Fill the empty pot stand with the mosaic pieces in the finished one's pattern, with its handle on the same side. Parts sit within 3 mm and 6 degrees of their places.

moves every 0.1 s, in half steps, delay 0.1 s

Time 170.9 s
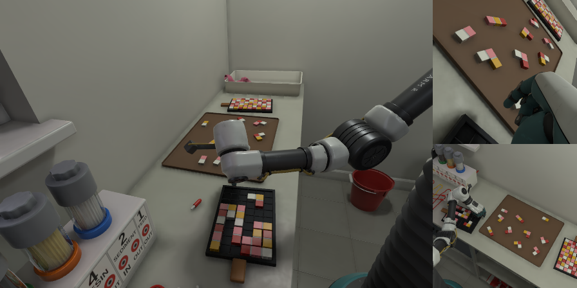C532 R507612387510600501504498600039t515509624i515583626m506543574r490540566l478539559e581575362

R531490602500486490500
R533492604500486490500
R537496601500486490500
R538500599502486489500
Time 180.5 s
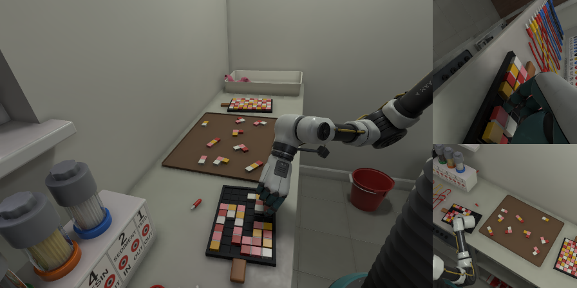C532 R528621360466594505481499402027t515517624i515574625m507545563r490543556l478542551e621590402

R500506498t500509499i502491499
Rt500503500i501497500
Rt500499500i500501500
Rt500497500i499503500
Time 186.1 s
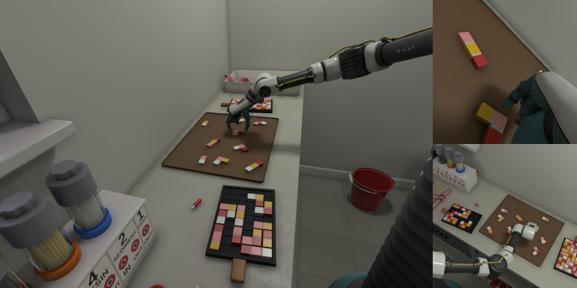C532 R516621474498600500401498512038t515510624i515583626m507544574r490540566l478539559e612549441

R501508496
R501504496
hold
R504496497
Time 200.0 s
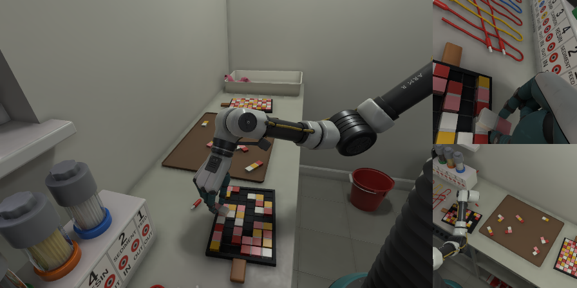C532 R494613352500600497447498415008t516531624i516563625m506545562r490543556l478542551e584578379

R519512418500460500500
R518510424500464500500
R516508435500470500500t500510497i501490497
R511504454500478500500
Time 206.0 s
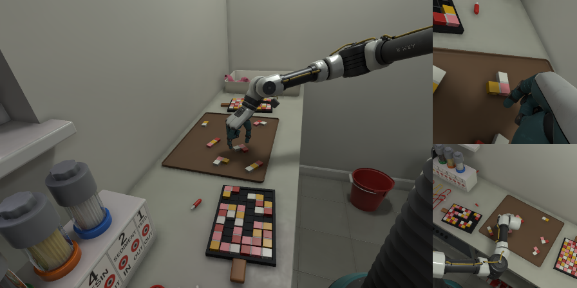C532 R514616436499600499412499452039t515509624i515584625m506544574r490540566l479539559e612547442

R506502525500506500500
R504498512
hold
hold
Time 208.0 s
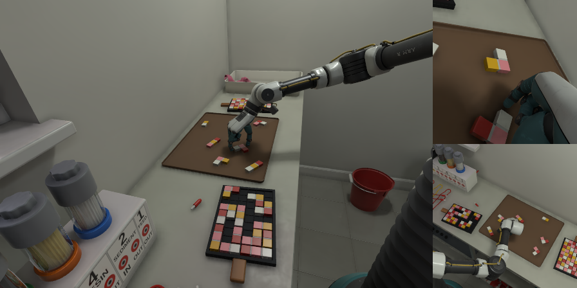C532 R515624441498600500409498458039t515509624i515584625m506544574r490540566l479539559e613551440

hold
R502496498
Rt500507500i499495500
hold
Ri500495500
Rt500504500i500495500
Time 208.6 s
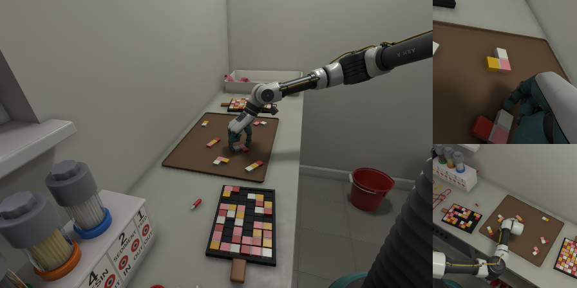C532 R515624441498600500409498458033t515514624i515580625m506544574r490540566l479539559e613552439

Ri500495500
Rt500503500i500495500
Rt501501500i501498500
Rt501506499i501495499m500500498r500500499l500500499
Rt501510499i501491499m500500497r500500497l500500497
Rt501511498i501489498m500500497l501500497
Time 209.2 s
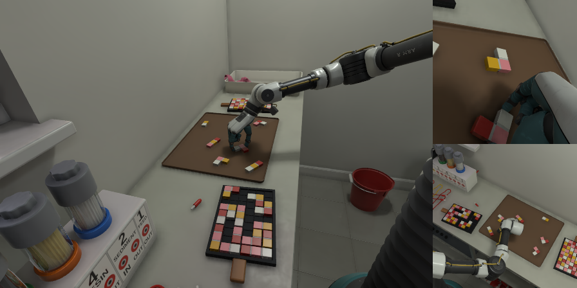C532 R515624441498600500409498458027t515518624i515575625m506544573r490540565l479539558e613552439

R502490498t500512498i501488498m500500497r500500497
R502480498m500500497r500500497l501501498
R503470495m500500497l501501498
R505462491500502500500m500500497r500500497l500500498
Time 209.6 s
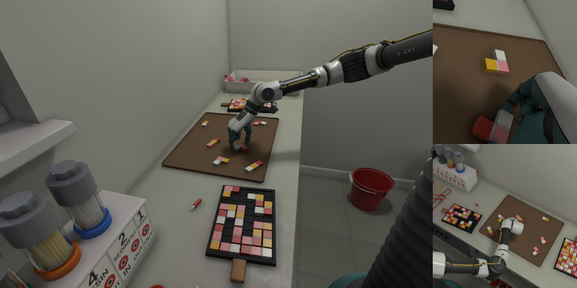C532 R515622441498600500409498458026t515518624i515575625m506544569r490540562l479540555e613551440

R505462481500506500500m500500497r500500497l500500498
R508466462500510500500
R513472443500516500500m500500497r500501498l500501498
R516476426500520500500
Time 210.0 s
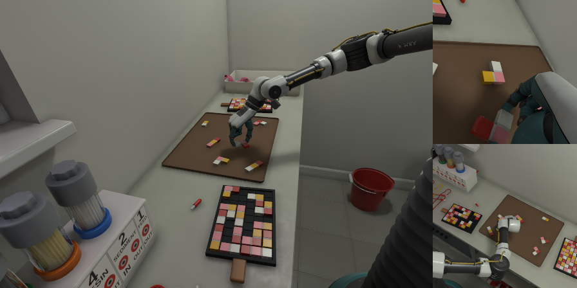C532 R516616436498600500407498463026t515518624i515575625m506544566r491540559l479540553e614542444

R519480416498522498500
R521484403498524498500m500501498r499501498l500501499
R522486399498526500500
R522488395498528502500
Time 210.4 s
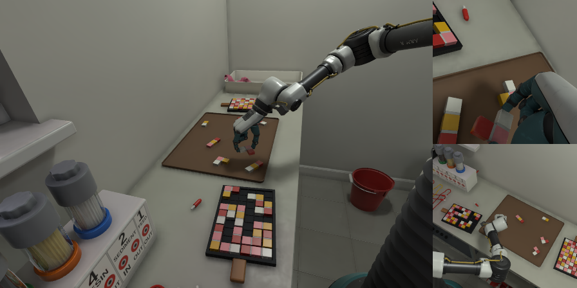C532 R520613419499600500403499477027t515518624i515575625m506545563r490541557l478541552e617537447

R522492397498530502500t501511498r500502499
R520500399498528500500
R519506402500526500500
R517512406500526498500
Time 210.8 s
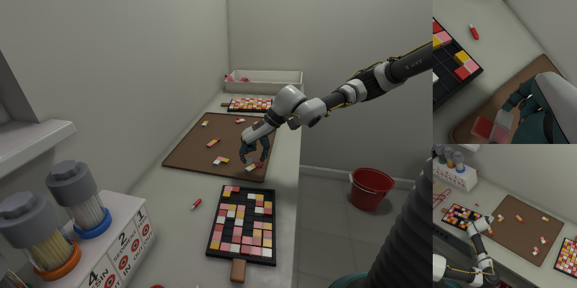C532 R524612399498600499400498497027t515518624i515575625m506545563r490543556l478541551e624565434

R519516404500526498500
R518516412500524498500
R516514424500520500500
R513512445500514500500
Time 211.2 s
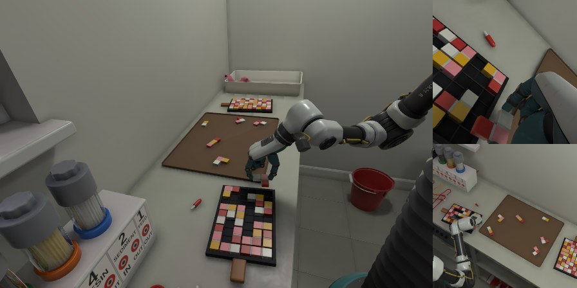C532 R527615381498600499401499514027t515518624i515575625m506545563r490543556l478541551e626591402

R508508464500508500500
R505504481500504500500
R503500491
hold
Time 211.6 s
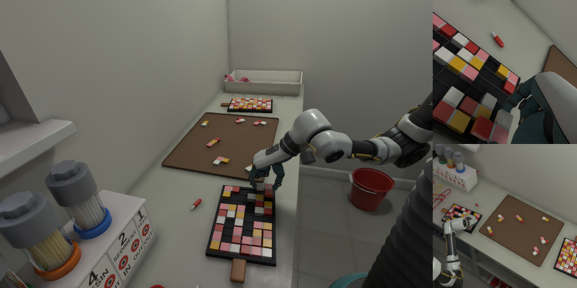C532 R529617375498600499402498519027t515518624i515575625m506545563r490543556l478541551e628596386

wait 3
R500496498
R500498500
hold
R500498500
hold
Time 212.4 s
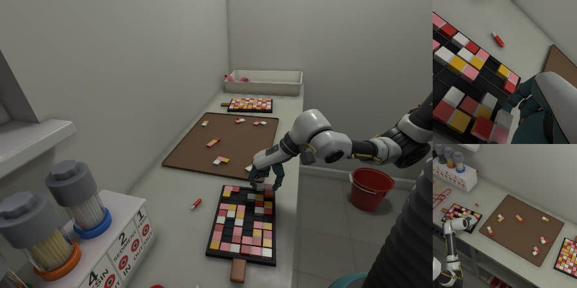C532 R529617375498600499402498519027t515518624i515575625m506545563r490543556l478541551e628596386

hold
R501500496502502500500
R503504495502504502500
R503510495
R502514498
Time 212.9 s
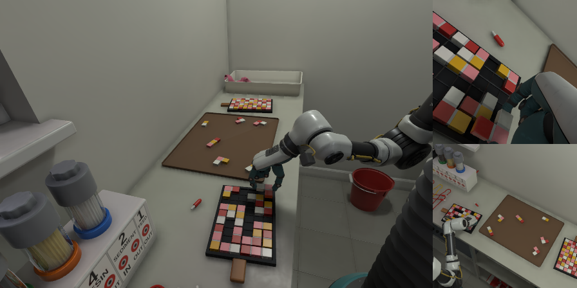C532 R529618375498600500402498521027t515518624i515575625m506545563r490543556l478541551e628596384

R500512500
R500510500
R502506500
R502504498t501509499i501491499
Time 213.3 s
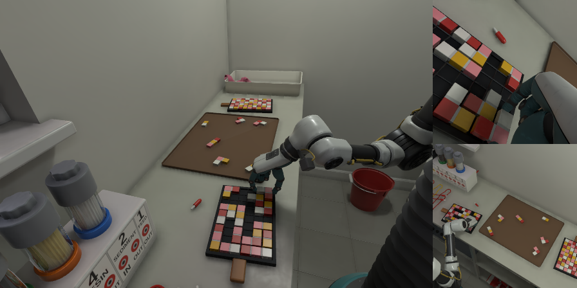C532 R529621375498600500402498521027t515518624i515575625m506545563r490543556l478541551e629596384

Rt500503500i500497500
Rt500499500i500501500
Rt500497500i500503500
Rt500496500i500504500
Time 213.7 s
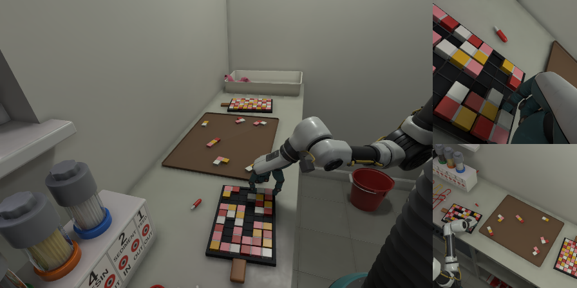C532 R529622375498600500402498521028t515517624i515576625m506545563r490543556l478541551e629596384

hold
Ri500502500m500499504r500499502l500499502
Rm500498507r500498506l500499503
Ri500501500m500499508r500499504l501497504
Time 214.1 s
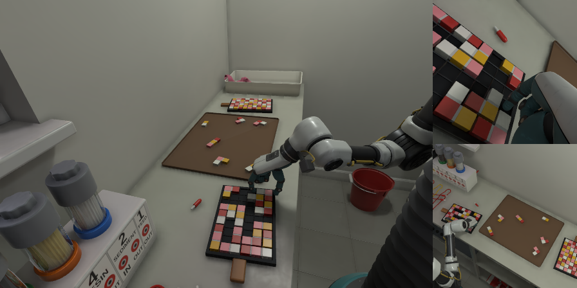C532 R529622375498600500402498521034t514514624i515580625m506545563r490543556l478541551e629596384

R502486498m500500506r500497504l501499505
R502476500m500500505r500498504
R500472502500502500500l500500503
R501474508500504500500t500497500i500503500
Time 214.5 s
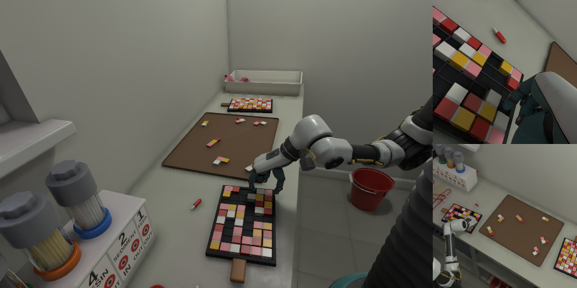C532 R529620375498600500402498521034t514513624i515580625m506543572r490539562l479539557e629596384

R501478520502510500500r500500502l500500502
R504482536502518500500i500503500
R507482556500528500500r500501501
R507480570500534500500r500501501
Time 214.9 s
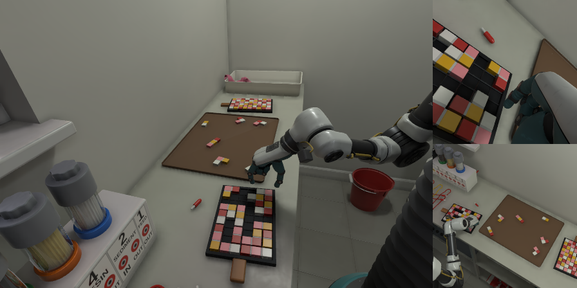C532 R529616379498600501404498528037t514511624i515583625m506543574r490539565l479539559e627595388

R508480576500538500500
R508482578500538500500
R508482578502540500500
R508484578502540500500
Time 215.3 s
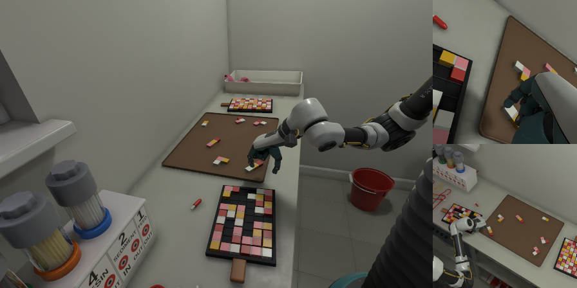C532 R530612394498600500414498551038t515510624i515584625m506543574r490540566l479539560e627590402

R508488576500538500500
R508492576500538500500
R508496578502538498500
R507498578502538498500
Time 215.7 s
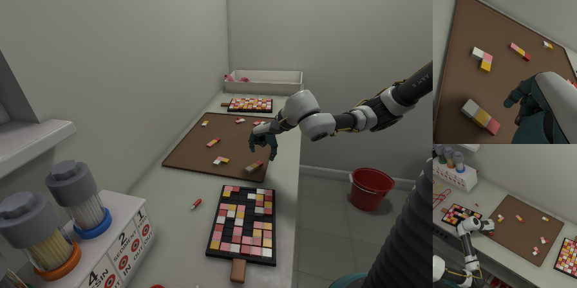C532 R532611410498600501431498572038t515510624i515584625m506543574r490540566l479539560e625582417

R507500578500538500500
R507504578500540500500
R508508578500540500500
R508510576502538500500
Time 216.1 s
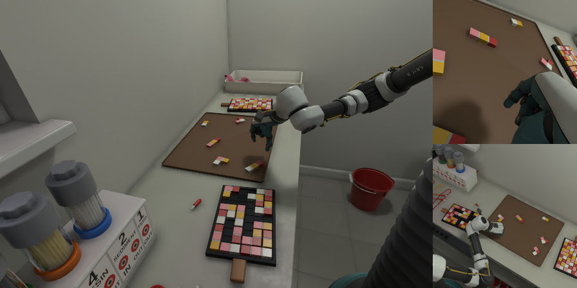C532 R533611426499600501452498588038t515510624i515584625m506543574r490540566l479539560e623571428

R508510578502538500500
R508512576500538500500
R506512564500532500500
R506508550500526500500
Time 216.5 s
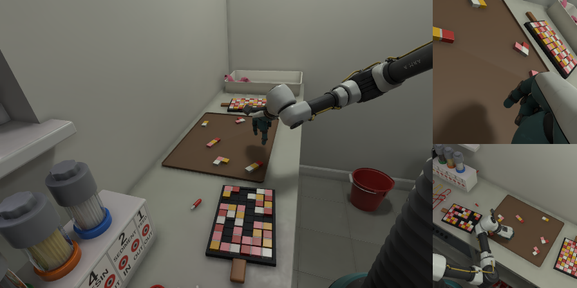C532 R535614442500600502477498597038t515510624i515584625m506543574r490540566l479539560e621565434

R503504534500518500500
R503502520502510500500
R501500508502504500500
hold
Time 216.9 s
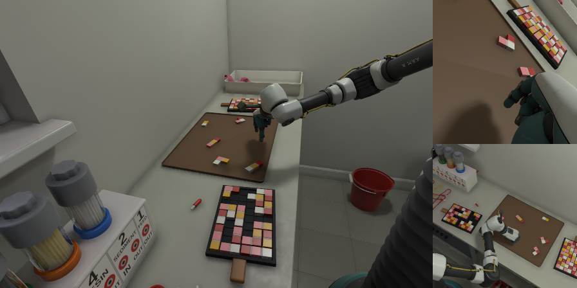C532 R536616450500600501491499600038t515510624i515584625m506543574r490540566l479539560e619563434

hold
hold
B499499500
B498497502
B496494504
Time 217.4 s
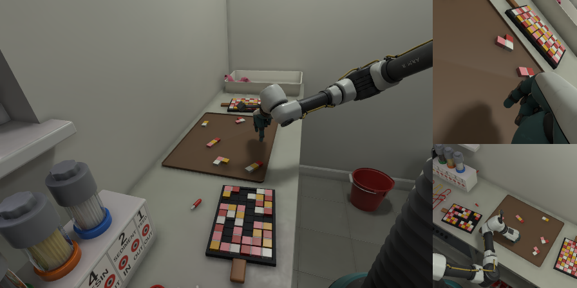C532 R536616451500600502492498600038t515510624i515584625m506543574r490540566l479539560e619564434

B493491506
B490487507
B488484509
B486481511
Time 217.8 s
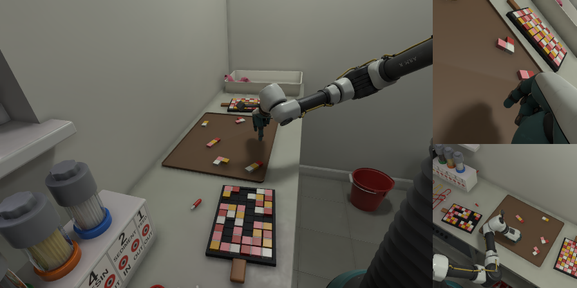C532 R535616453500600502490498599038t515510624i515584625m506543574r490540566l479539560e619564438

B485479512
B483476514
B481474515
B479472516
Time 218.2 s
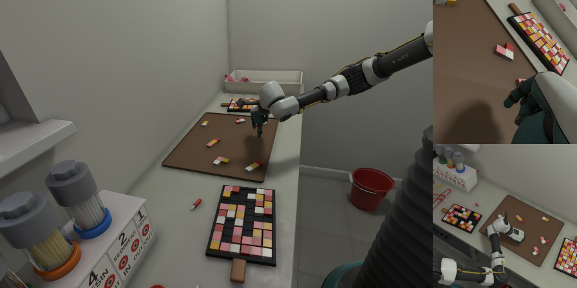C532 R534616460500600502486498599038t515510624i515584625m506543574r490540566l479539560e619564447

B478470517
B477468519
B476467520
B476467519
